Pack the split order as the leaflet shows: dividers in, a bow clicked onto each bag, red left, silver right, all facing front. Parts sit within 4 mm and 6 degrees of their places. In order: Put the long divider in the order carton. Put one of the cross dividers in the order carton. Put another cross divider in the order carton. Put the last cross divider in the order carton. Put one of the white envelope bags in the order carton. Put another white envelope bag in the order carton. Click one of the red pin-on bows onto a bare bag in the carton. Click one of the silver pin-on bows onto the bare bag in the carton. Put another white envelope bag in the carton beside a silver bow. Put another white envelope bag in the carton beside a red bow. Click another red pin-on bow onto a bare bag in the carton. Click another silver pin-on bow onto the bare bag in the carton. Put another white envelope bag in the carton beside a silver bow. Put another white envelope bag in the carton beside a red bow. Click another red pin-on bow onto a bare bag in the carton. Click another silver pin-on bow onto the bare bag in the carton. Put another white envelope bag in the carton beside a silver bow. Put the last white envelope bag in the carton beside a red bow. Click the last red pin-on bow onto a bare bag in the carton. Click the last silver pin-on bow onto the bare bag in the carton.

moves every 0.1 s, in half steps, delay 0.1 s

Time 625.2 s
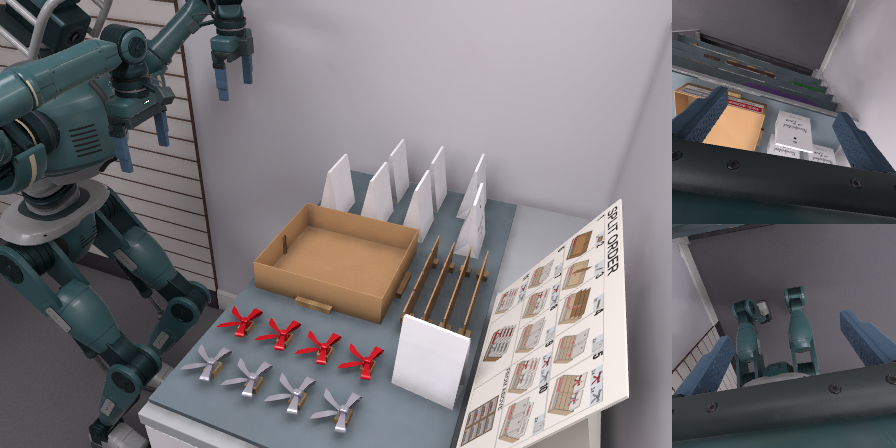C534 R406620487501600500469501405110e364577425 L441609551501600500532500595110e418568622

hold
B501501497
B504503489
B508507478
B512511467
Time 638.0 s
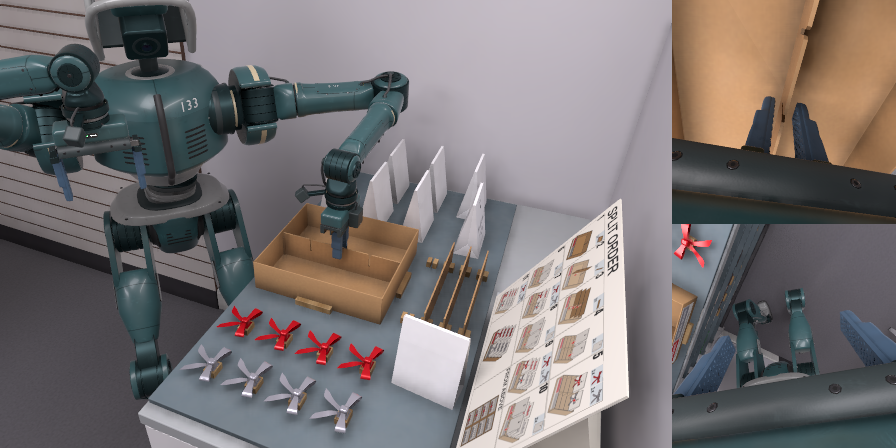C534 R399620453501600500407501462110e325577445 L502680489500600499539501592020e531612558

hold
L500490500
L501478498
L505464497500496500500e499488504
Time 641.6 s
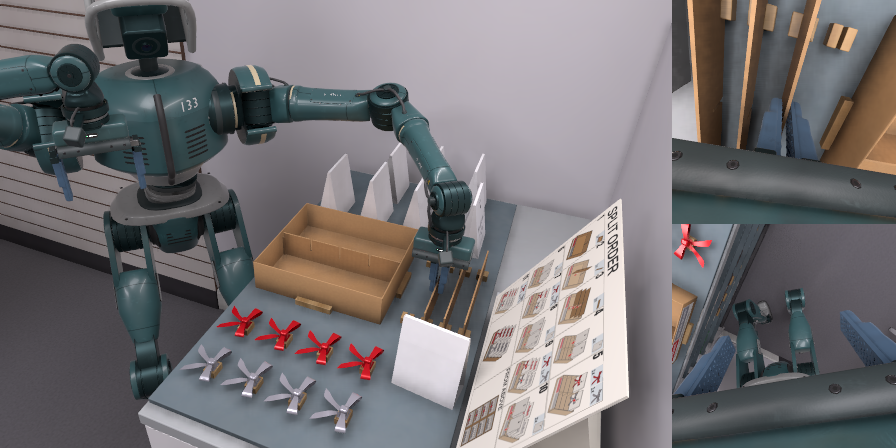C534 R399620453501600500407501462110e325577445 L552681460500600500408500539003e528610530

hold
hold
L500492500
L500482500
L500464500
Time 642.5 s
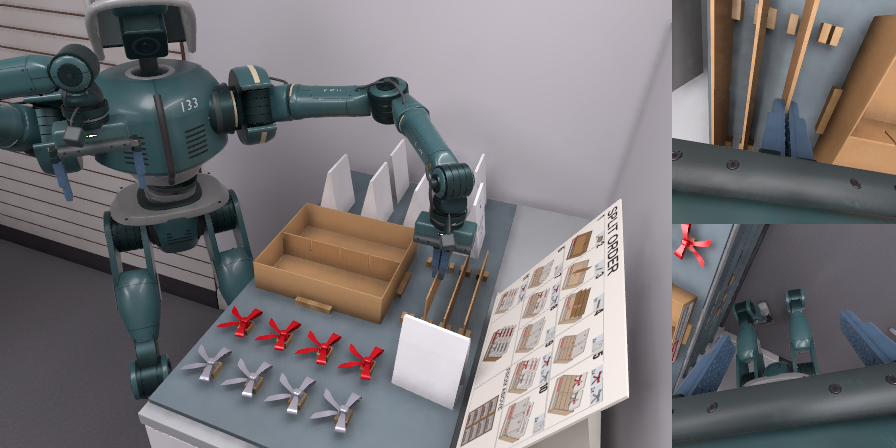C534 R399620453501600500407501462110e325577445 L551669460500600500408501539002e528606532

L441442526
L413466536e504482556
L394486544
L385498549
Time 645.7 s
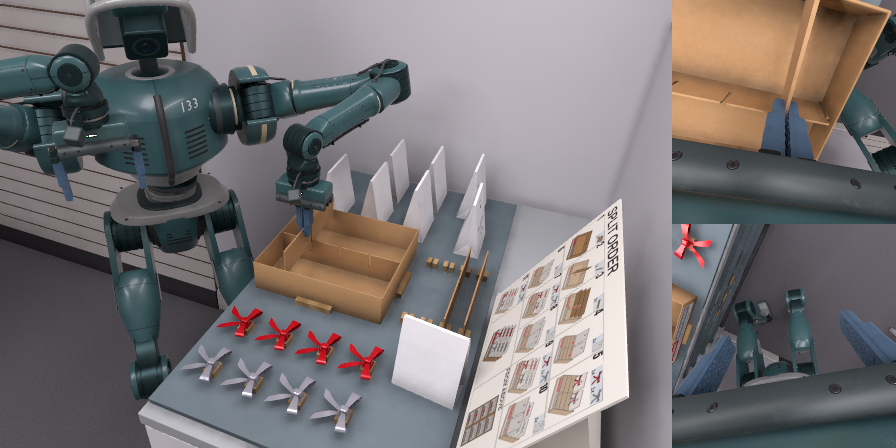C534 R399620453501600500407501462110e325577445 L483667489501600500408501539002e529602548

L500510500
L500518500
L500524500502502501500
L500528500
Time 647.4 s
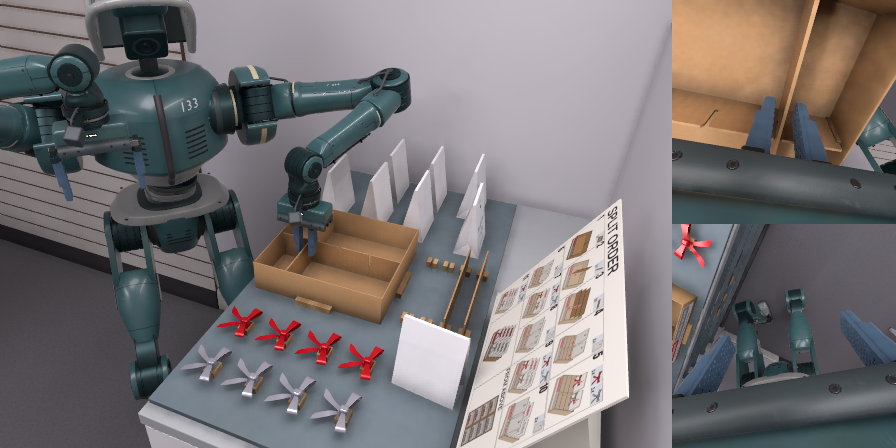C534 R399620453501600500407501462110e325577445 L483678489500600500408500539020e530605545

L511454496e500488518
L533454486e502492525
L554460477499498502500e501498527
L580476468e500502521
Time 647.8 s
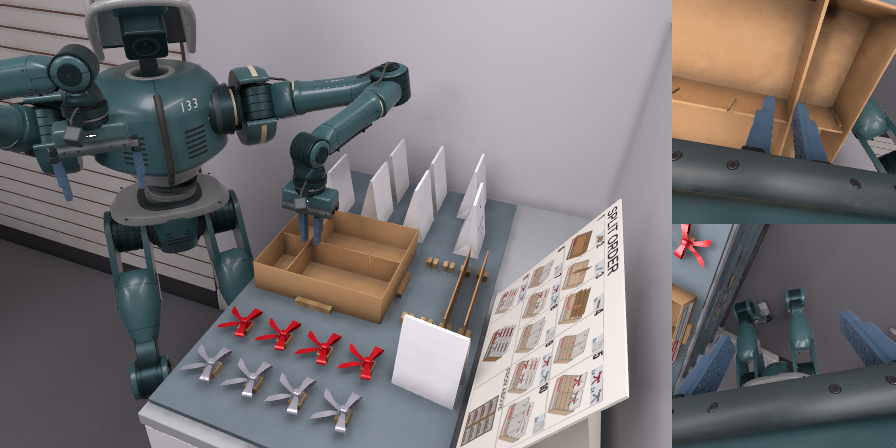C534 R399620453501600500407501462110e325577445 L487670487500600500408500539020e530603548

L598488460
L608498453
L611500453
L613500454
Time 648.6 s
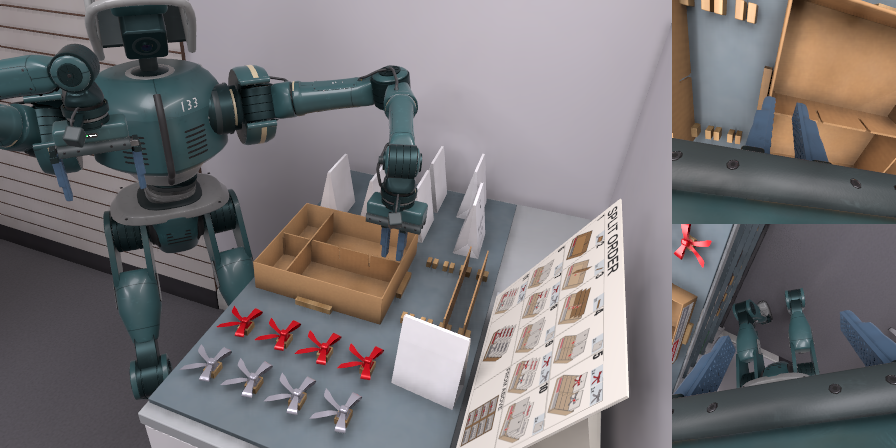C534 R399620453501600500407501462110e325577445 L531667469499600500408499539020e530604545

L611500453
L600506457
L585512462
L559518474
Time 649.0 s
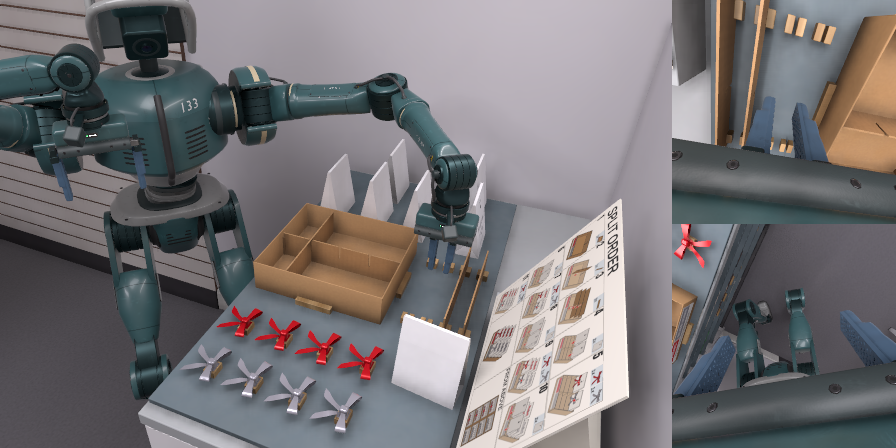C534 R399620453501600500407501462110e325577445 L553667459499600500408499539020e528604532

L537520484
L518514492
hold
hold
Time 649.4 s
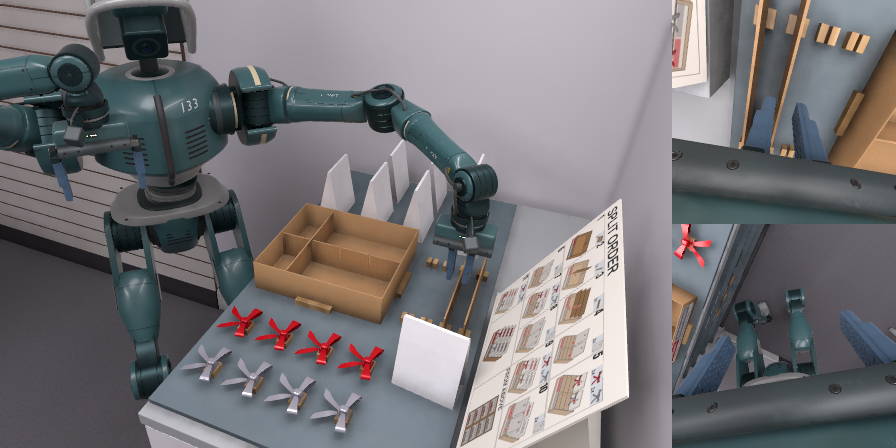C534 R399620453501600500407501462110e325577445 L560670456499600500408499539020e525607523

hold
L501510498
L501518498498500499500
L500524500
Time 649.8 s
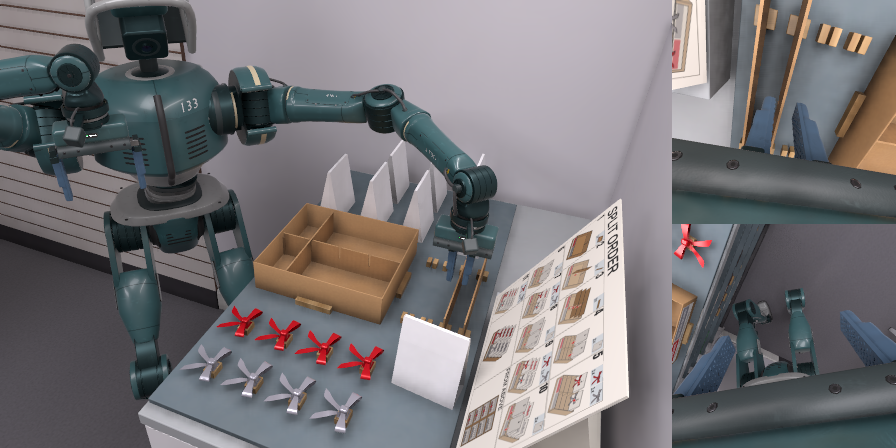C534 R399620453501600500407501462110e325577445 L560672456500600500408500539020e525608523

L502524501
L500524500501500498500
L500524500
L500524500
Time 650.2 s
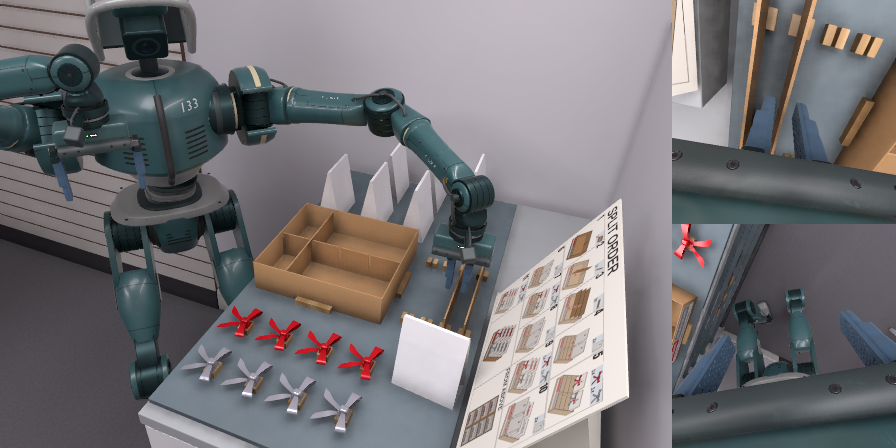C534 R399620453501600500407501462110e325577445 L560677456501600499408501539020e526610523

L500524500
hold
L500506500
hold
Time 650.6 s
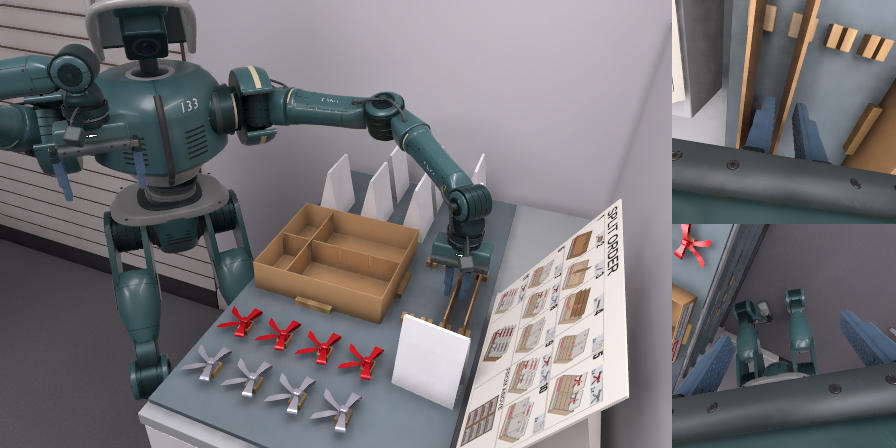C534 R399620453501600500407501462110e325577445 L560681456501600499408501539020e526612522

L500500500500500500480
hold
hold
hold
hold
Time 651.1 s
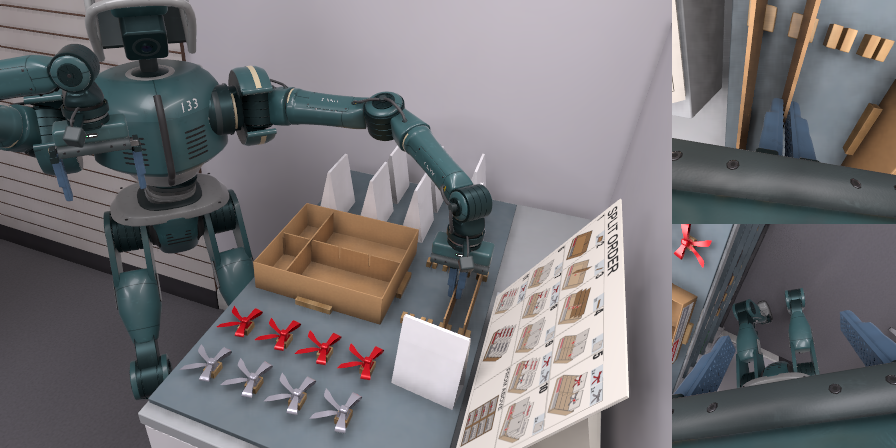C534 R399620453501600500407501462110e325577445 L560681456501600499408501539003e526612522

hold
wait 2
L500492500
L500484500
L500468500
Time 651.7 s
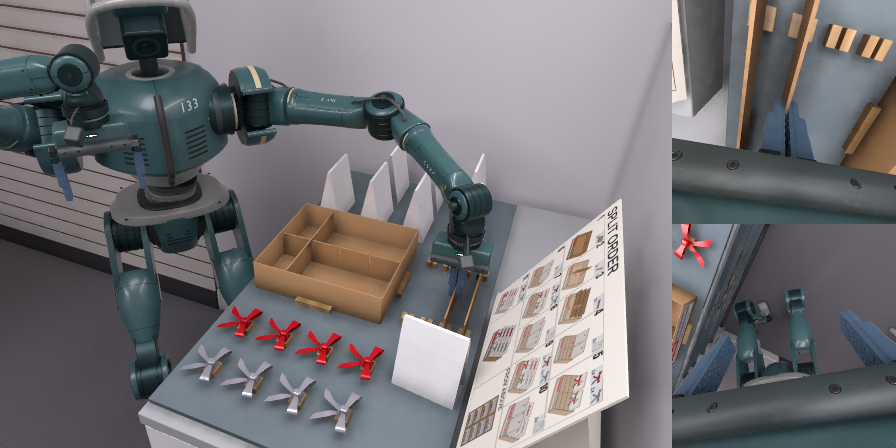C534 R399620453501600500407501462110e325577445 L560680456501600499408501539002e526612522

L500454500499500502500
L496434502
L490422505
L475424510
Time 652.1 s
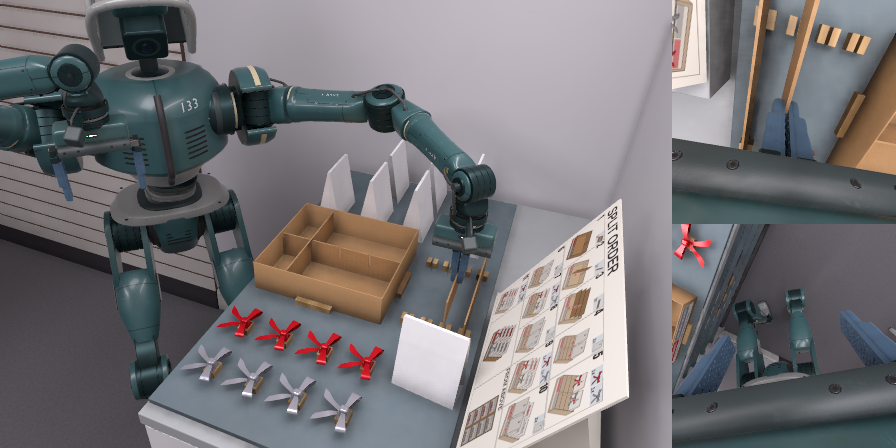C534 R399620453501600500407501462110e325577445 L560668457500600499408501539002e526608524

L453436518e507462538
L427460530
L408480540
L396492545502500501500
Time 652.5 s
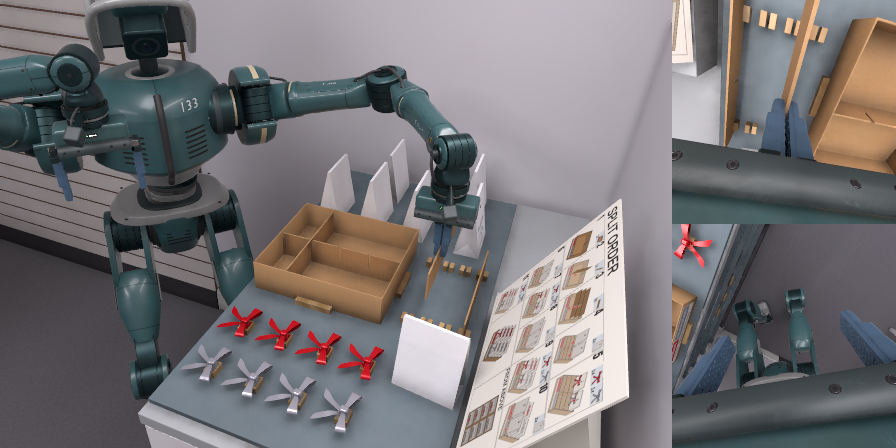C534 R399620453501600500407501462110e325577445 L548657461501600499408501539002e527601533

L391496544
L390500545
L389500547502500501500
L389500547e501500533
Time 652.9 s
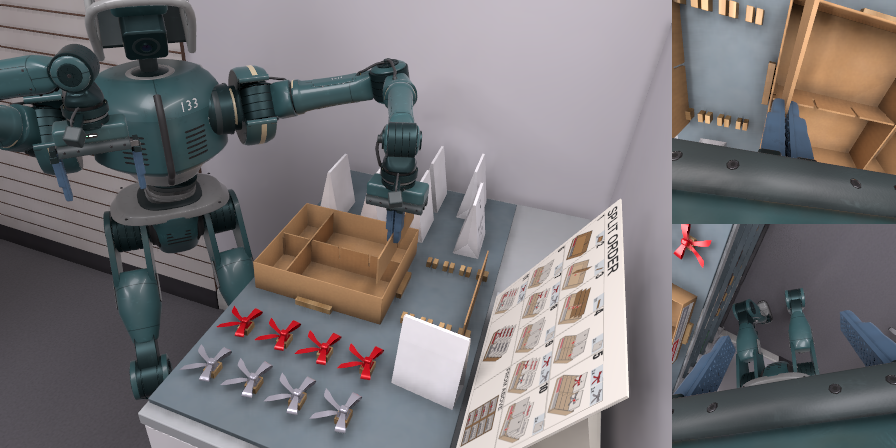C534 R399620453501600500407501462110e325577445 L526656471501600499408501539002e529601546

L391500544e499496523
L406508538e500498516
L424516533
L448522521
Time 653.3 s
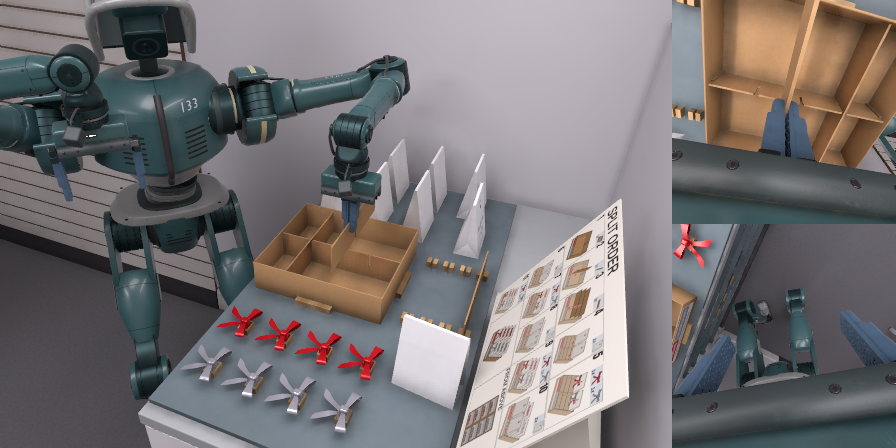C534 R399620453501600500407501462110e325577445 L505657480501600499408502539002e529601552

L470524511
L488516505
L497506500500500500500
hold
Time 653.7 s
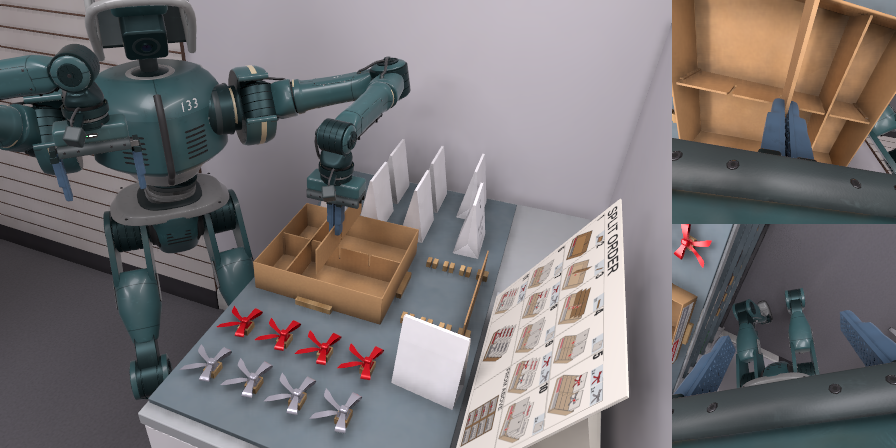C534 R399620453501600500407501462110e325577445 L499661483501600500408501539002e530602552

L500500500
hold
L500504500
L500510497
L498512499
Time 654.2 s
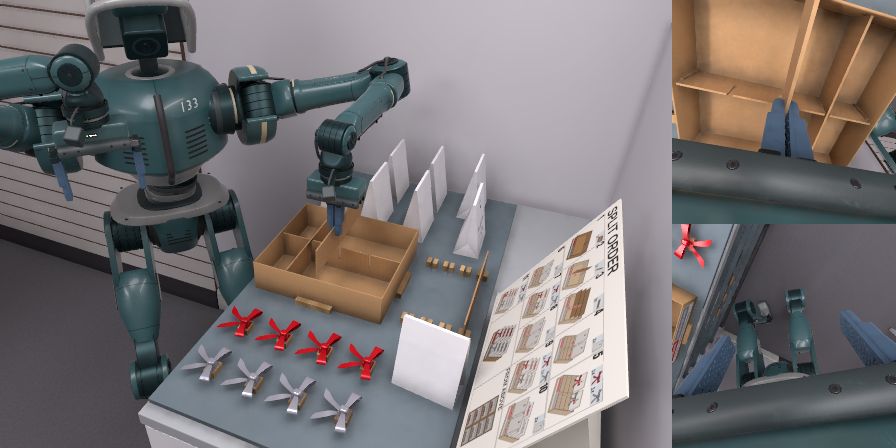C534 R399620453501600500407501462110e325577445 L499661483501600499408501539002e530602552

L500512500
L500512500
L500512500
L500510500
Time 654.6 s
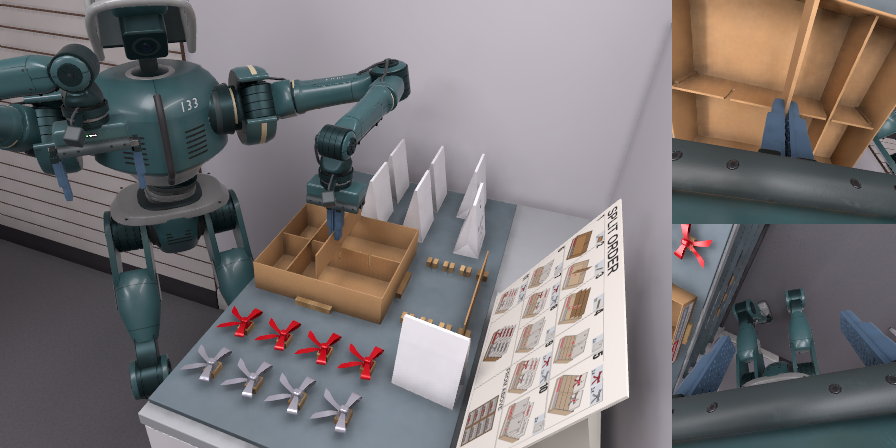C534 R399620453501600500407501462110e325577445 L499664482501600499408501539002e530603551

L500512500
L500512500
L500510500
hold
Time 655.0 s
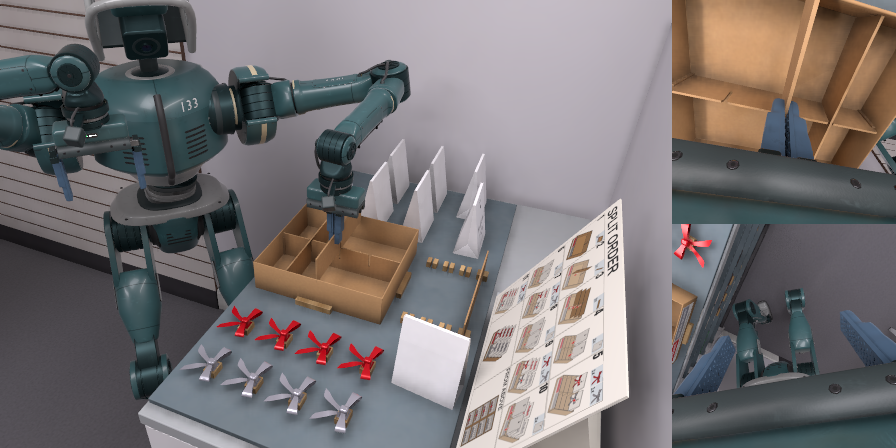C534 R399620453501600500407501462110e325577445 L499667482501600499408501539002e530603551

hold
hold
L500504500
L500510500
L499518502
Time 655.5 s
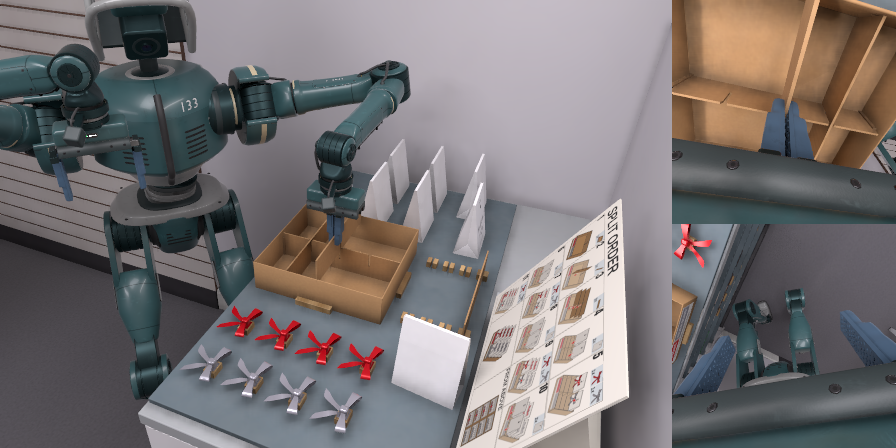C534 R399620453501600500407501462110e325577445 L499667482501600499408501539002e530603551

L499524502
L500528500
L500530500
L500532500
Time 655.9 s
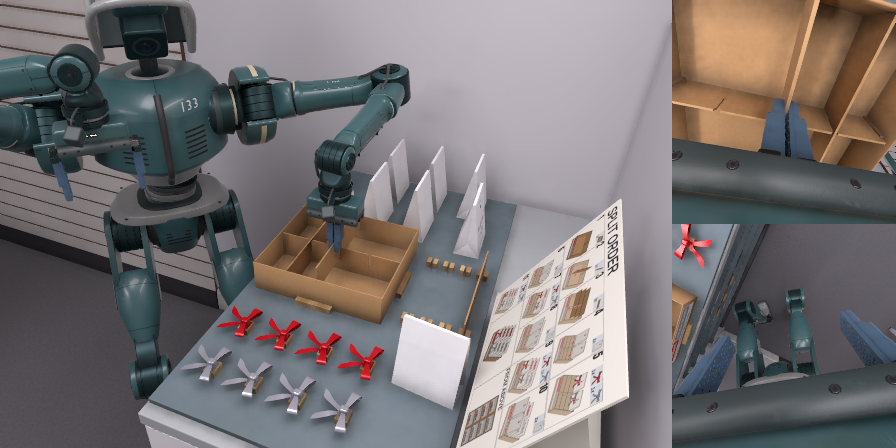C534 R399620453501600500407501462110e325577445 L499673483501600500408501539002e530605550

L500530500
L500526500
L500522500500500500518
L500514500
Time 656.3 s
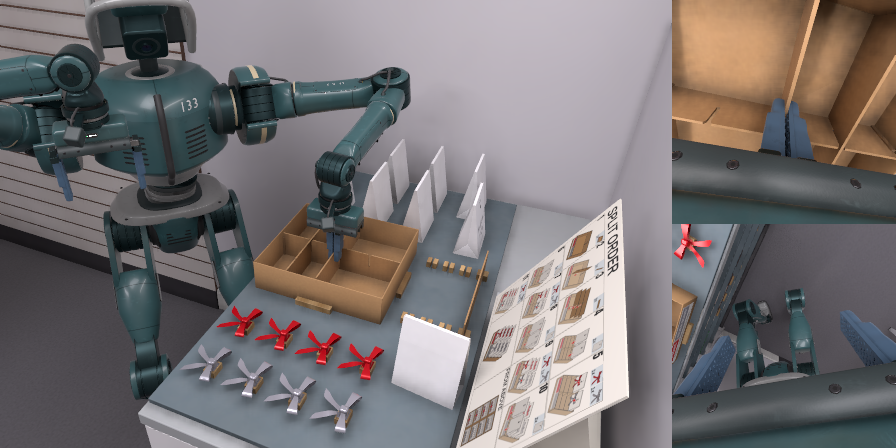C534 R399620453501600500407501462110e325577445 L499679482501600500408501539003e530607549

hold
hold
hold
hold
L500490500e499490502
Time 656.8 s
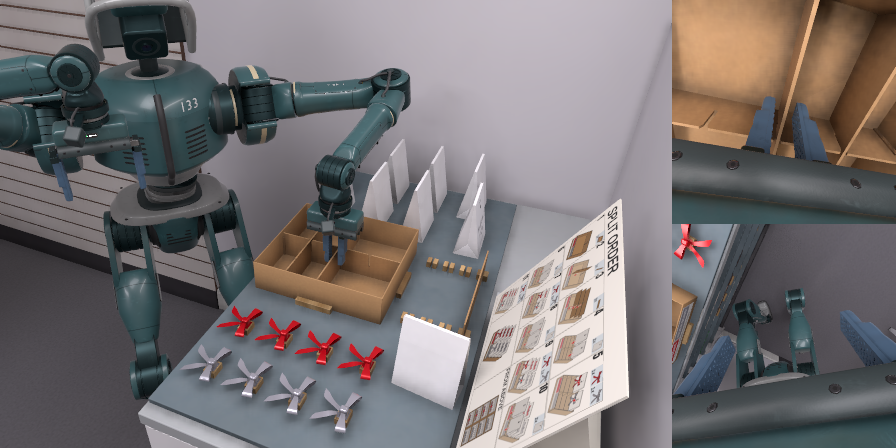C534 R399620453501600500407501462110e325577445 L499680482501600500408501539020e530607549

L500480500
L503464497500498503500
L507454498500490503500
L522452495500474500500
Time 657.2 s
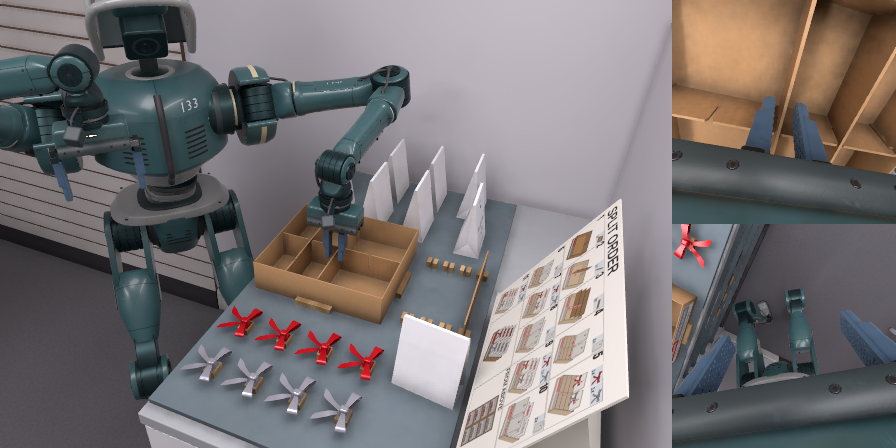C534 R399620453501600500407501462110e325577445 L499676482500600500408500538020e530605550

L538460493500456500500
L556474490500436500500
L567488489500422500500
L573498489500414500500e499498504
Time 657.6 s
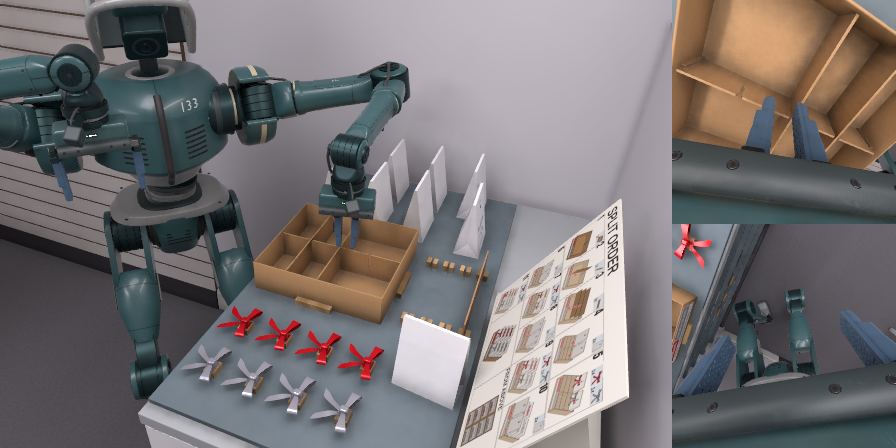C534 R399620453501600500407501462110e325577445 L507667481500600499400500509020e530605553

L574500487500412500500
L575500486501412498500
L577500487501412498500
L575500486501412498500
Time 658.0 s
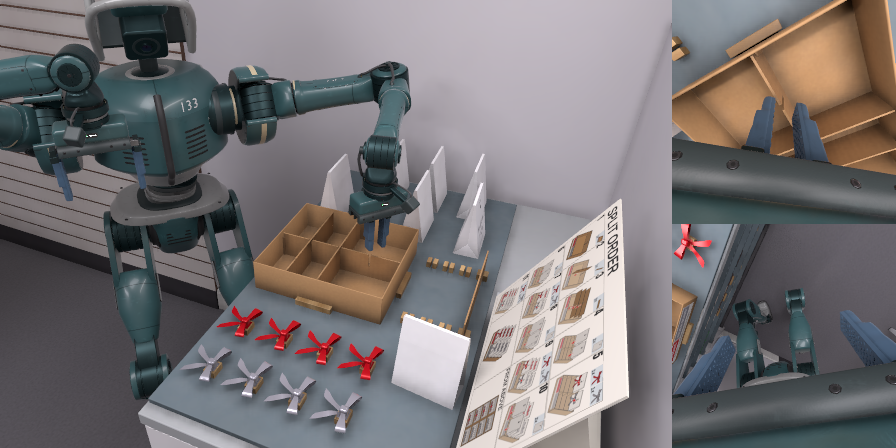C534 R399620453501600500407501462110e325577445 L522667478500600499415499448020e530605553

L574500487498410499500e499492486
L574500487498410499500e500500484
L577498487498412499500e501506480
L576500489501412498500
